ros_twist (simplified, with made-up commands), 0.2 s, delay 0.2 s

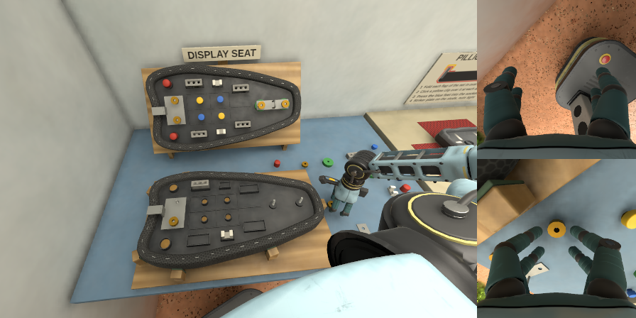R 230 -511 805, -7 -5 -100, 59 -81 -1, 39, tips 18 -28 131, 19 28 131, -19 28 131, -19 -28 131. L 63 318 485, 0 0 -100, 48 -88 0, 112, tips 19 66 131, 19 -66 131, -19 -66 131, -19 66 131. Base. Head -29 50. Camera 118 -38 1451, 56 -31 -77, -48 -88 0

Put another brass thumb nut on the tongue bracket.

right_twist: {linear: {x: 0.000, y: 0.000, z: 0.000}, angular: {x: 0.00, y: 0.00, z: 0.00}}
right_gripper: {position: 0.027}
right_thumb: {thumb_x: 0.000, thumb_y: -0.024, thumb_z: 0.009}
right_index: {index_x: 0.000, index_y: 0.037, index_z: 0.010}
right_middle: {middle_x: 0.000, middle_y: 0.022, middle_z: 0.012}
right_ring: {ring_x: 0.000, ring_y: -0.025, ring_z: 0.012}
left_twist: {linear: {x: 0.000, y: 0.000, z: 0.000}, angular: {x: 0.00, y: 0.00, z: 0.00}}
left_gripper: {position: 0.112}
left_thumb: {thumb_x: 0.000, thumb_y: 0.000, thumb_z: 0.000}
left_index: {index_x: 0.000, index_y: 0.000, index_z: 0.000}
left_middle: {middle_x: 0.000, middle_y: 0.000, middle_z: 0.000}
left_ring: {ring_x: 0.000, ring_y: 0.000, ring_z: 0.000}
cmd_vel: {linear: {x: 0.000, y: 0.000}, angular: {z: 0.00}}
head: {pan: 0.00, tilt: 0.00}
